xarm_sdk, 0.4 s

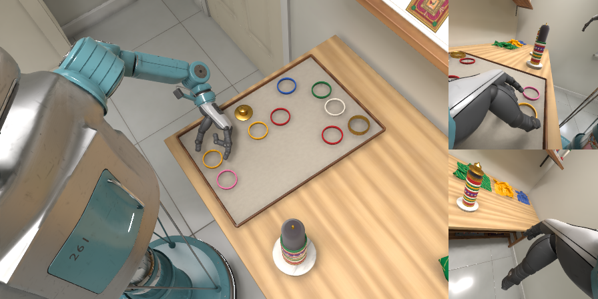R 526 -316 306, 0 0 -100, 99 15 0, 96, tips 15 -12 123, 21 106 124, 4 106 125. L 131 361 49, 1 -80 -60, -100 0 -1, 47, tips 15 -4 125, 15 -89 125, 6 -44 74. Base. Camera 536 -84 1119, -31 38 -87, 91 38 -15
right.set_servo_cartesian([526.4, -315.9, 305.7, -180.0, 0.1, 98.9])
right.set_gripper_position(850)
right.move_thumb(15.0, -12.0, 123.1)
right.move_index(21.2, 105.6, 124.3)
right.move_middle(4.0, 106.3, 125.3)
left.set_servo_cartesian([130.6, 361.5, 48.6, -179.3, -53.3, -90.4])
left.set_gripper_position(420)
left.move_thumb(15.1, -3.7, 124.6)
left.move_index(14.8, -88.7, 125.1)
left.move_middle(6.4, -43.5, 73.9)
base.move(0.0, 0.0, 0.0)

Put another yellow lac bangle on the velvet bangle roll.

right.set_servo_cartesian([526.4, -316.0, 305.6, -180.0, 0.1, 98.9])
left.set_servo_cartesian([127.4, 362.5, 41.2, -179.6, -52.9, -90.7])
left.move_thumb(15.0, -3.9, 124.7)
left.move_index(14.8, -88.9, 125.1)
left.move_middle(6.4, -43.5, 74.0)
